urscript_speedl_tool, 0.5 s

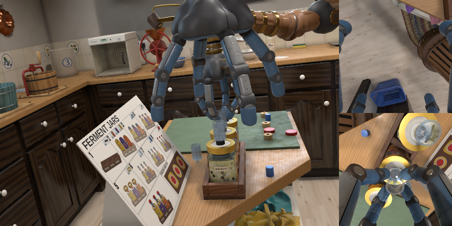R 112 295 991, 2 100 -2, -87 3 49, 33, tips 0 -27 179, 26 0 179, 0 25 180, -26 0 179. L 66 146 576, 0 100 0, -24 0 97, 195, tips 0 110 179, 110 0 179, 0 -110 179, -110 0 179. Base. Camera 491, -4 26 96, 99 14 0

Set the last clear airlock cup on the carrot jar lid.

speedl(in_tool([0.000, 0.000, 0.000, 0.00, 0.00, 0.00]), a=5) # right
rq_move(180) # right
set_thumb([0.000, -0.020, 0.000]) # right
set_index([0.022, 0.000, 0.000]) # right
set_middle([0.000, 0.024, -0.002]) # right
set_ring([-0.022, 0.000, 0.000]) # right
speedl(in_tool([0.000, 0.000, 0.000, 0.00, 0.00, 0.00]), a=5) # left
rq_move(0) # left
set_thumb([0.000, 0.000, 0.000]) # left
set_index([0.000, 0.000, 0.000]) # left
set_middle([0.000, 0.000, 0.000]) # left
set_ring([0.000, 0.000, 0.000]) # left
set_base([0.000, 0.000, 0.000])
